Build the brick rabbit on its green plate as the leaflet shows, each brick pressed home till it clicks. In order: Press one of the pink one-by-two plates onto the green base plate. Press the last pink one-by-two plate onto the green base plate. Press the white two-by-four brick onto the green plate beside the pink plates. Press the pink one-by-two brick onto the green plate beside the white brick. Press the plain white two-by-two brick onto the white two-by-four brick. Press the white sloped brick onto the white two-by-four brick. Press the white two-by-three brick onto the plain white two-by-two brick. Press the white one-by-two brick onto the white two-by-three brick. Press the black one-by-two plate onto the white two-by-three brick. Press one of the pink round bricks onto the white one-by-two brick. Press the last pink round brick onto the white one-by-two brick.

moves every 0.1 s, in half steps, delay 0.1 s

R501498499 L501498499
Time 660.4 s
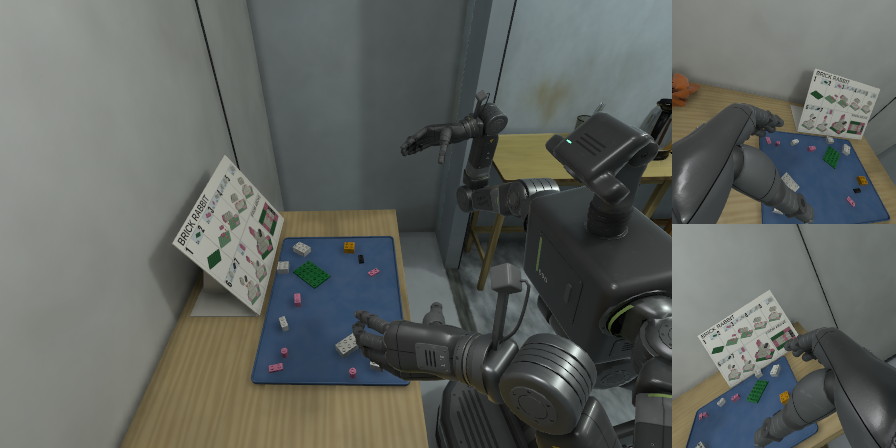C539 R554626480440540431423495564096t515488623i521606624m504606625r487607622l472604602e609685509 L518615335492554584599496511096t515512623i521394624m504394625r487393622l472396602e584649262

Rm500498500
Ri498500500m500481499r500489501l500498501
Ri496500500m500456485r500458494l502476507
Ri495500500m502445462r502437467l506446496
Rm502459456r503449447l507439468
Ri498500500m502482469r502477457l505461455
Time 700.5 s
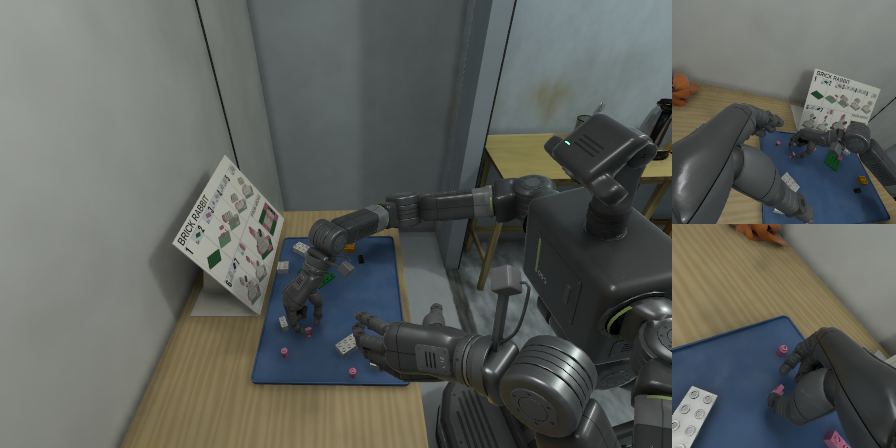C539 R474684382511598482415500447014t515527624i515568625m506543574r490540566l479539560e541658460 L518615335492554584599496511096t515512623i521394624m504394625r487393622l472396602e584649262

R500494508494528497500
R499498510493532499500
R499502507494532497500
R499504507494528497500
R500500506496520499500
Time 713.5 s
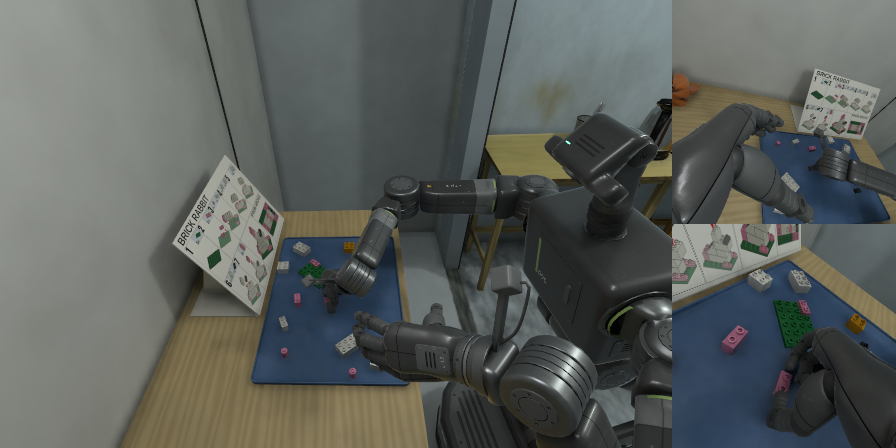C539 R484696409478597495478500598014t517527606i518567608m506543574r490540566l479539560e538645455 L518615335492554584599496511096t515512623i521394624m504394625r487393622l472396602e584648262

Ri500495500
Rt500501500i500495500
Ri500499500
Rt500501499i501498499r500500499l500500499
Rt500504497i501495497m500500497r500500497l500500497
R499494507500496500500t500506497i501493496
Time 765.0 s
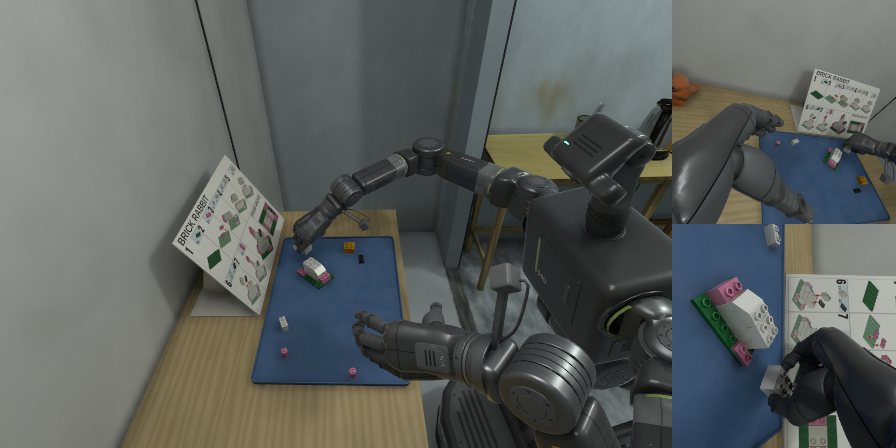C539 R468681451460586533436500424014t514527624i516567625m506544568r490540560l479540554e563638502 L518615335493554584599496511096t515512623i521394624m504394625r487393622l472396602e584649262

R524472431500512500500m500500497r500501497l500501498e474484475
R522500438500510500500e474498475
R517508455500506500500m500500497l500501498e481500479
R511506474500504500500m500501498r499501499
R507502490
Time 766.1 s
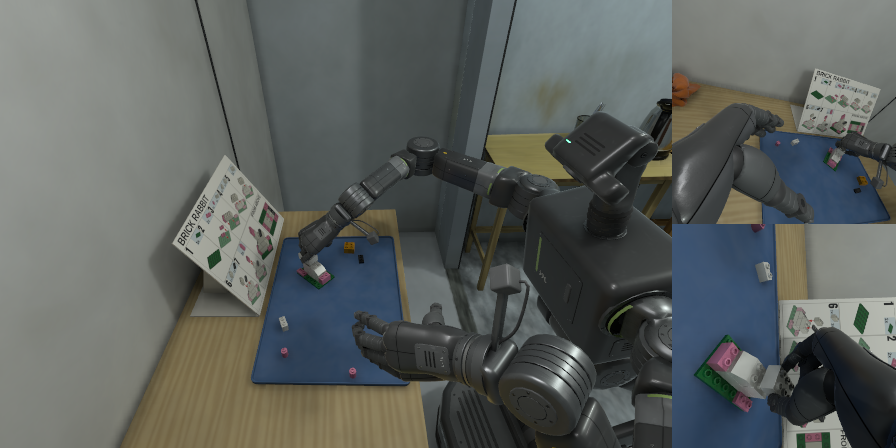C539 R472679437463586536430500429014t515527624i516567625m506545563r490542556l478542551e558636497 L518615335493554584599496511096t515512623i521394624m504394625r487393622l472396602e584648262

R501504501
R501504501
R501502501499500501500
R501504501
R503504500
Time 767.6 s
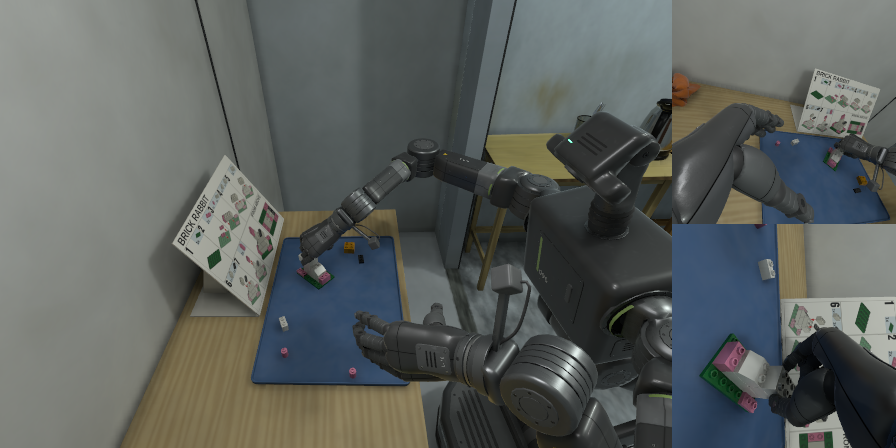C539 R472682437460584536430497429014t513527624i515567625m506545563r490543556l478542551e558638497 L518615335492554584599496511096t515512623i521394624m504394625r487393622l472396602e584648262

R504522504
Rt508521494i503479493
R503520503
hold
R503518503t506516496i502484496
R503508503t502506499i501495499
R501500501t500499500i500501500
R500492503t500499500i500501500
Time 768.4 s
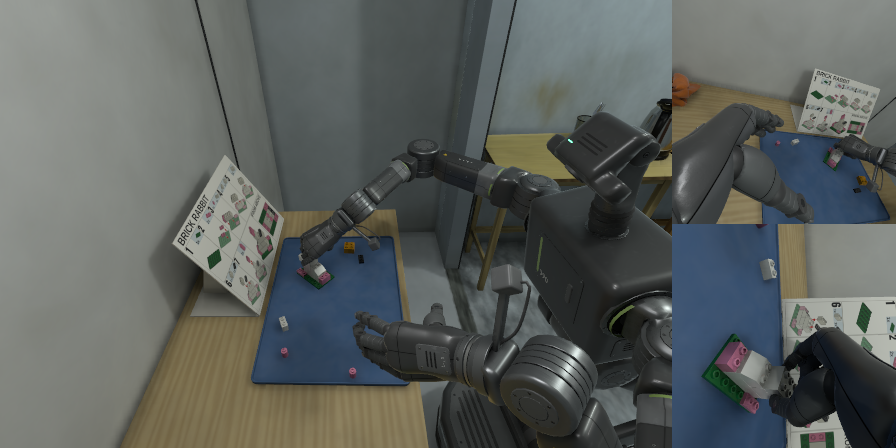C539 R472683437461584536430498429015t513526624i515568625m506545563r490543556l478542551e558639497 L518615335492554584599496511096t515512623i521394624m504394625r487393622l472396602e584649262

R500488503t500498500i500502500
R501488501t500498500i500502500
R503488500i500502500
R503486500t501495500i500504500m500499504r500498503l500498503
R501480499m500500506r500497504l500499503
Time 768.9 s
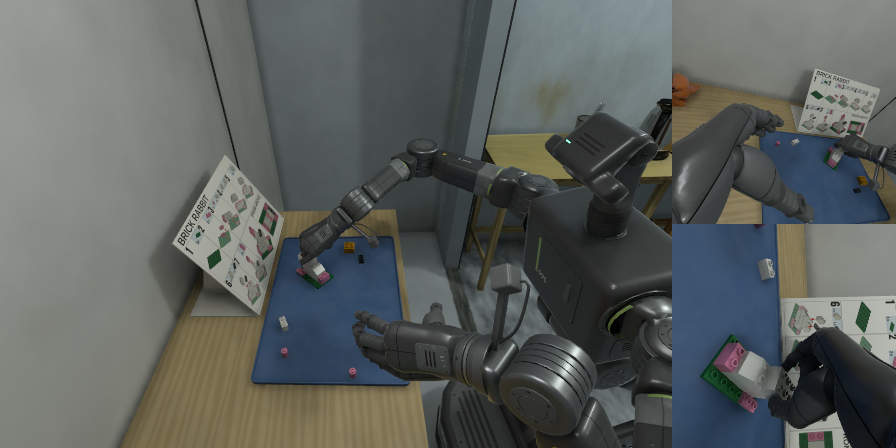C539 R472681438462585537429499429020t513523624i514571625m506545563r490543556l478542551e558638497 L518614335492554584599496511096t515512623i521394624m504394625r487393622l472396602e584648262

R499470493500494500500t502497500m500500506r500498507l501498506
R497464483500488500500m500500506l501499503
R493470470500476500500m500500502r500500504
R490484456500466500500m500500502r500500502l500500502e486490483
R486496449500462500500m500500502r500500502
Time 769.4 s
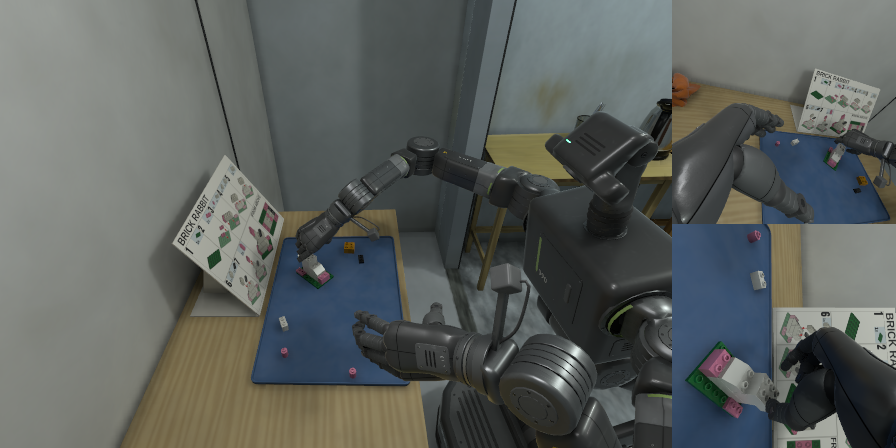C539 R471675434459585533435499424025t515519624i515575625m506544571r490540563l478540556e558636496 L518614335492554584599496511096t515512623i521394624m504394625r487393622l472396602e584648262

R486498449500460500500r500500502
R487502448501458499500m500500502l500500502
R486504449500460500500
R485512446500460500500m500500501
R486518449500460500500m500500501l501499501
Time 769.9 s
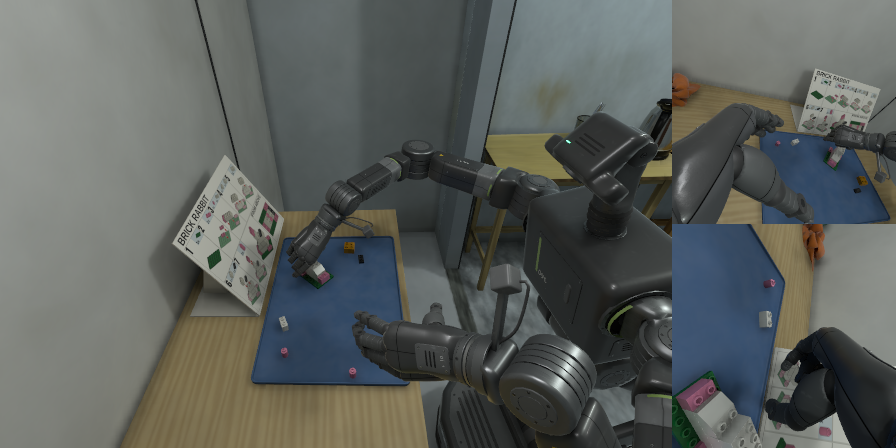C539 R466675420450585517468499405025t515519624i515575625m506544573r490540566l478540559e551637488 L518615335492554584599496511096t515512623i521394624m504394625r487393622l472396602e584648262

R486520449500458500500
R486522449500458500500
R484522448500458500500
R484524448500458500500
R483522449501460499500
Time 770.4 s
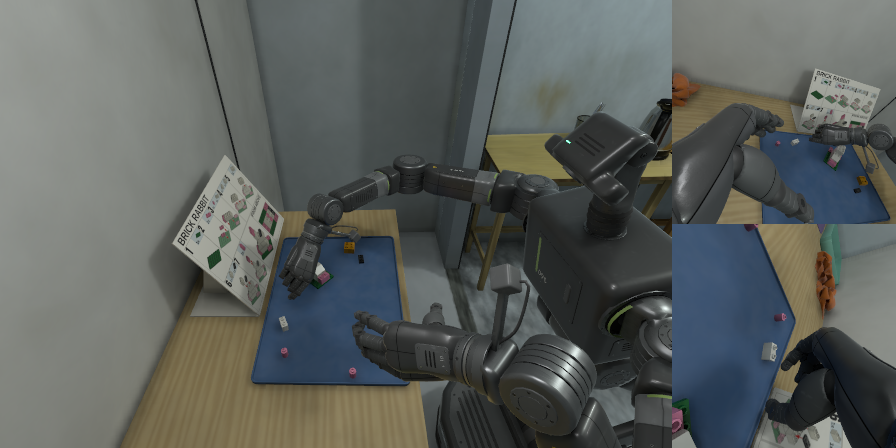C539 R462681406448585498503500400025t515519624i515575625m506543574r490540566l479539560e544644476 L518615335492554584599496511096t515512623i521394624m504394625r487393622l472396602e584648262

R484522451503460500500
R484518451501462501500
R487516456500464500500
R491508469500474500500
R496502482500484500500
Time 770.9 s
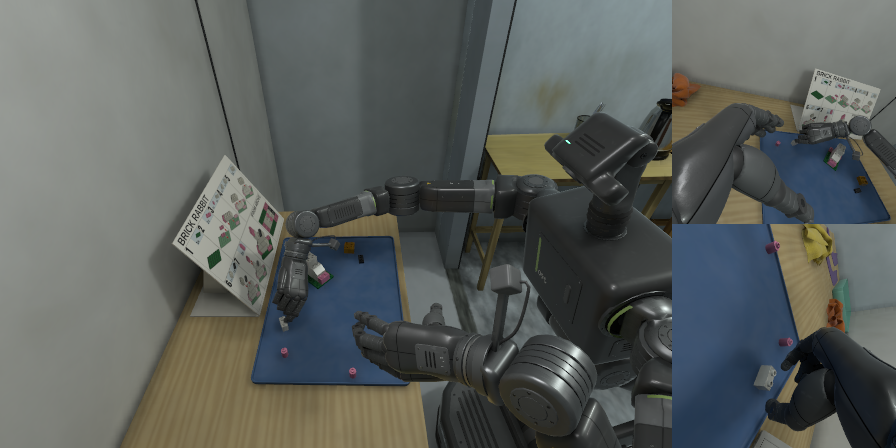C539 R458686394451586484532500405025t515519624i515575625m506543574r490540566l479539560e539647459 L518615335492554584599496511096t515512623i521394624m504394625r487393622l472396602e584648262

R500498494
hold
hold
hold
hold
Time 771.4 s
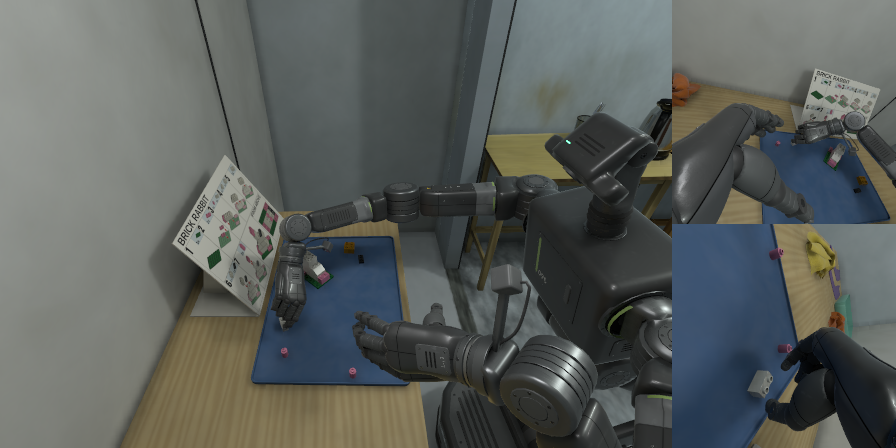C539 R457686391453586480538500408025t515519624i515575625m506543574r490540566l479539560e538647454 L518615335492554584599496511096t515512623i521394624m504394625r487393622l472396602e584648262

hold
hold
R501496504
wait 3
R504508501
R504516501499500501500
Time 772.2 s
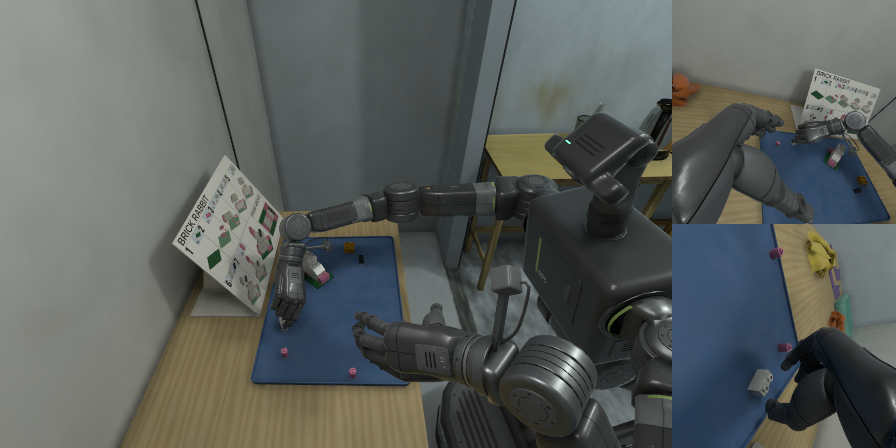C539 R457687392453586480538500408025t515519624i515575625m506543574r490540566l479539560e538647454 L518615335492554584599496511096t515512623i521394624m504394625r487393622l472396602e584648262

R503524503
R501520501t500502501i500497500
R501518501t500504501i500494500
R501510501t500504500
R503508503t500506500i500494500
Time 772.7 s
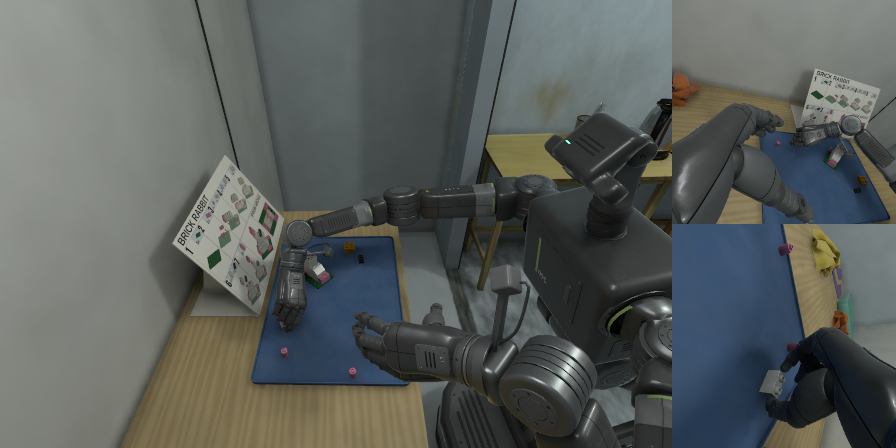C539 R457692391452586480538500408021t515522625i515571626m506543574r490540566l479539560e538650454 L518615335492554584599496511096t515512623i521394624m504394625r487393622l472396602e584648262

Rt500505500i500494500
R504502501t500501500i500494500
Rt501504499i501495499
Rt501513496i502487496m500500498r500500498l500500498
R501500504t502522494i503481494m500500497r500500497l501500497e499494501
R504496507500504500500t502522493i503480493m500500497e499494510
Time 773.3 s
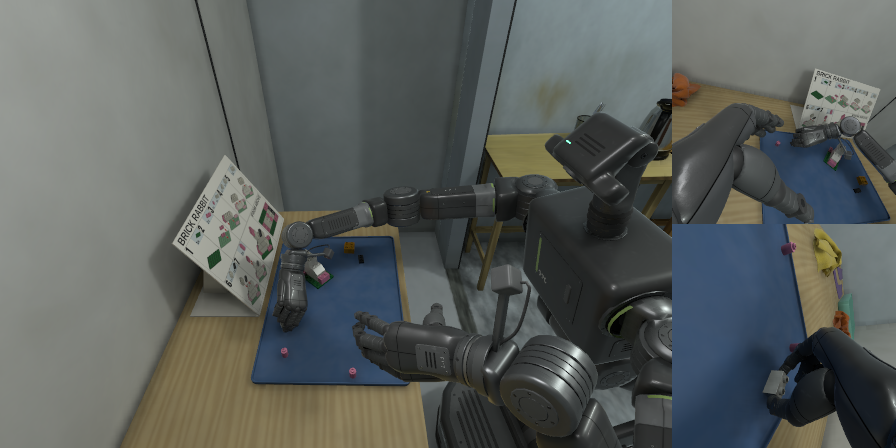C539 R457692391452585480538500408016t515524624i515567626m506544574r490540566l479539560e538651454 L518615335492554584599496511096t515512623i521394624m504394625r487393622l472396602e584648262

R506490514500508500500t503523494i504479493m500500497r500500497l501501497
R512480528500520500500t503522494m500500497r500500497
R516470541500530500500m500500497l500500498
R522462549499538501500m500500497r500500497l500500498
R523458551499540501500
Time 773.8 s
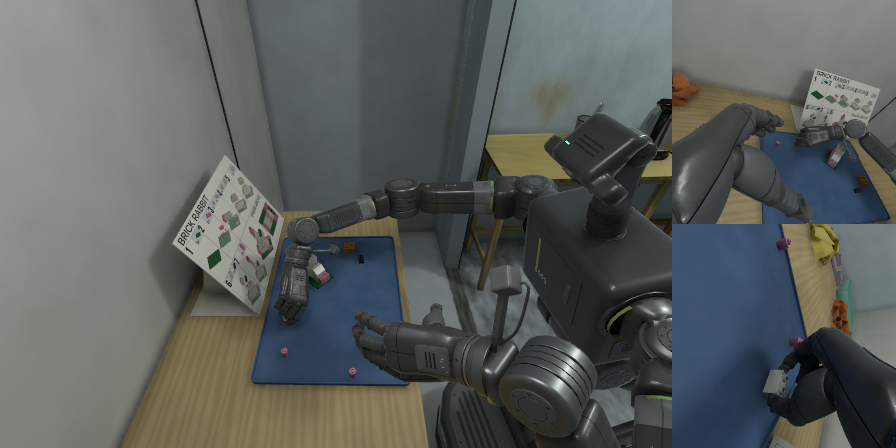C539 R459689398450586488524500403014t515526624i517566626m506544568r490540561l479539555e541648468 L518615335493554584599496511096t515512623i521394624m504394625r487393622l472396602e584648262

R523460554500540500500m500500497r500501497l500501498e529464573
R522460552499540499500e526458562
R520460554499542499500m500500497r500501498l500501498
R522460552499542499500
R520458554500542500500
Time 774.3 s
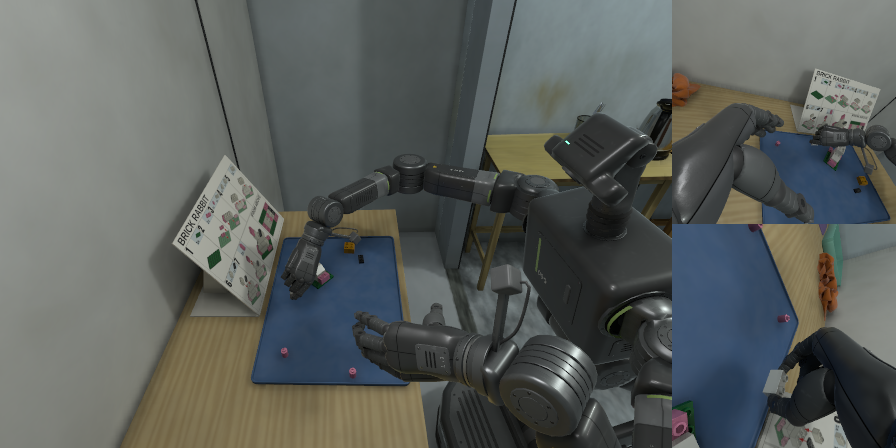C539 R464681410448586504493500400014t515526624i517566626m506544565r490541558l479540552e547640482 L518615335492554584599496511096t515512623i521394624m504394625r487393622l472396602e584649262

R520460554500542500500t504522494m500501499r499501499l500501499
R520462554500542500500
R519466552500542500500
R519478552499542499500r500502499
R519492552499540499500
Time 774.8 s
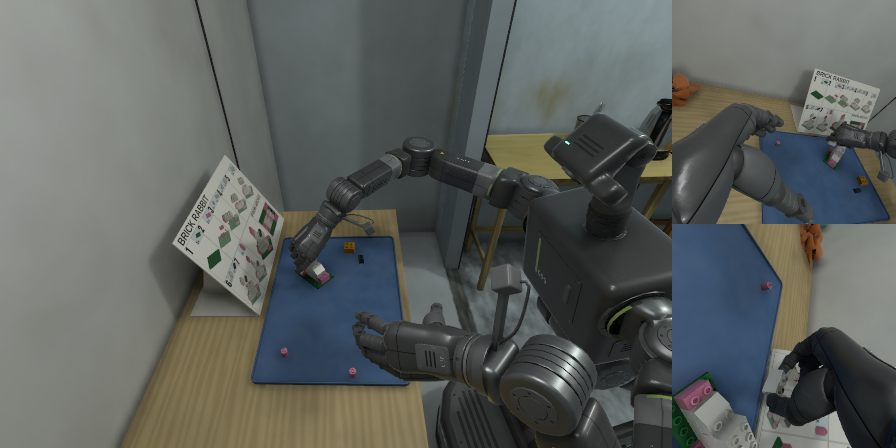C539 R469671425453585523455499411015t516526624i517566626m506545563r490542556l478542551e555632493 L518615335493554584599496511096t515512623i521394624m504394625r487393622l472396602e584649262

R517508551500538500500
R516518547500536500500
R513520532500528500500e507498507
R509512520500516500500
R506502508500506500500
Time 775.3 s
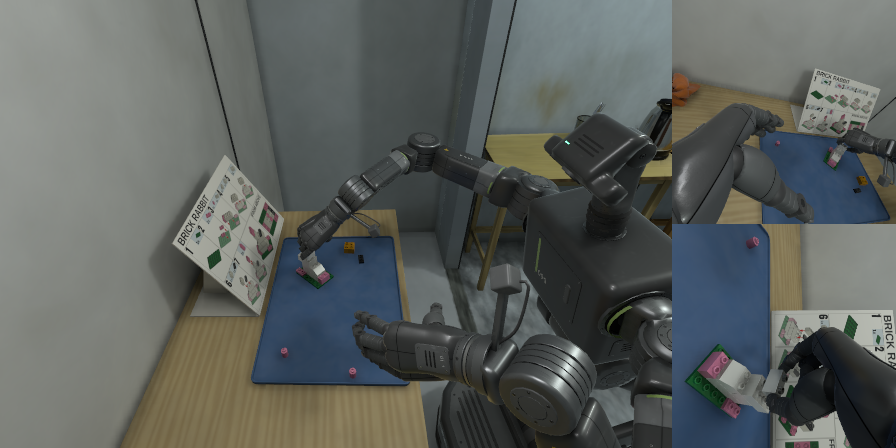C539 R473674436462586535432499427015t516526624i517566626m506545563r490543556l478542551e558632496 L518615335493554584599496511096t515512623i521394624m504394625r487393622l472396602e584648262

hold
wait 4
R501498499
hold
R501498499
hold
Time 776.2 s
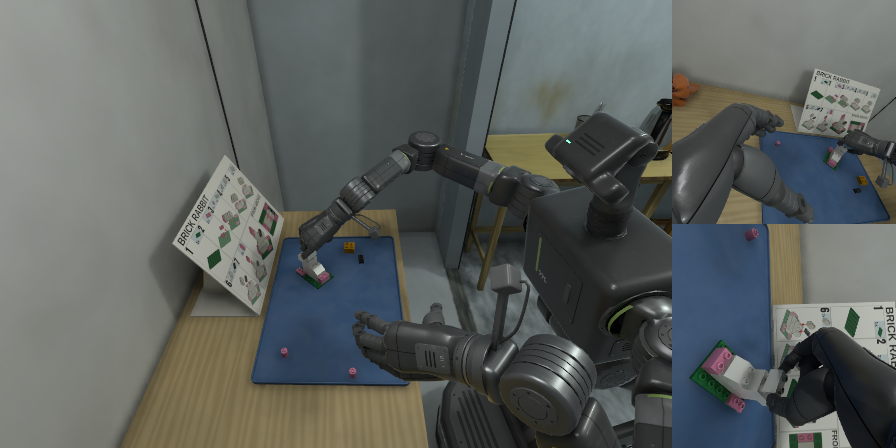C539 R473674436463586535431499428015t516526624i517566626m506545563r490543556l478542551e558632497 L518615335492554584599496511096t515512623i521394624m504394625r487393622l472396602e584648262

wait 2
R501498501501502501500
R501498501503502503500
R501500501503502503500
R503504503503502503500
R503506503
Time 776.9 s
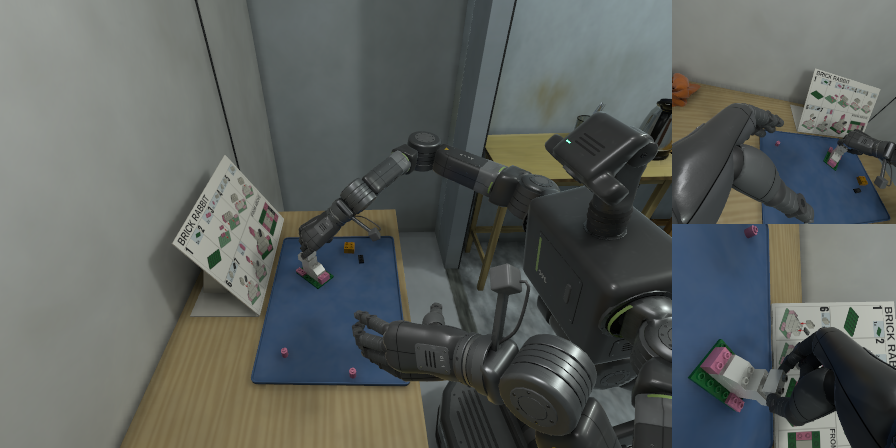C539 R473675436462585537430499429015t516526624i517566626m506545563r490543556l478542551e558632496 L518615335492554584599496511096t515512623i521394624m504394625r487393622l472396602e584648262

R501506501
R501504501
R503506500
R503508500
R503510500
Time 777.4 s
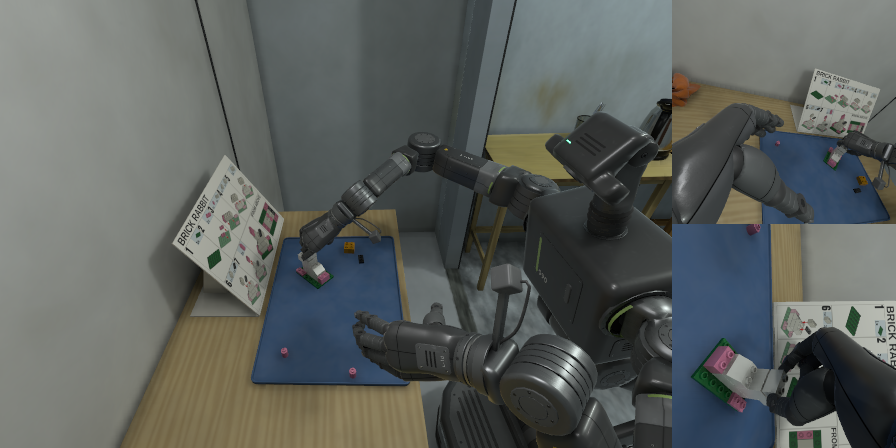C539 R473676436461584538430499429015t516526624i516566626m506545563r490543556l478542551e558633496 L518615335492554584599496511096t515512623i521394624m504394625r487393622l472396602e584648262

R501512501
R503512503
R503512503
R503514503
Rt505522494i502479493
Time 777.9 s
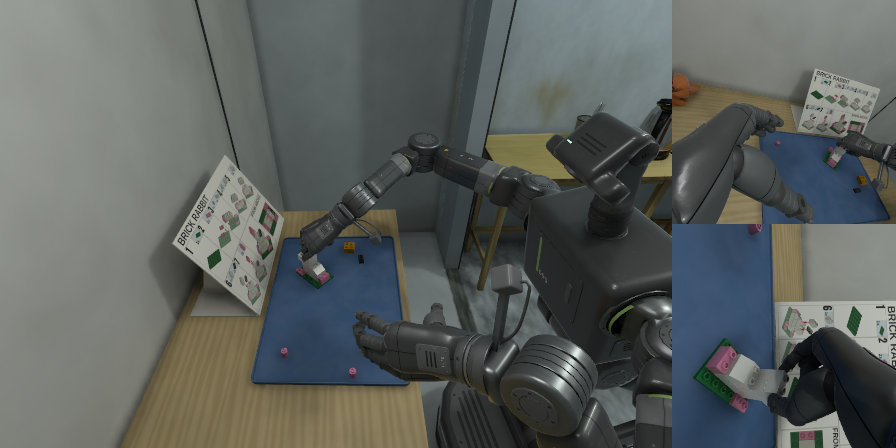C539 R473677436461584538430499429015t515526624i516566626m506545563r490543556l478542551e558633496 L518615335492554584599496511096t515512623i521394624m504394625r487393622l472396602e584648262

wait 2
R501506501t503511497i502489497
R501500501t501500500i501500500
R500496503t500499500i500501500
R500494503t500499500i500502500
R501492501t500499500i500502500
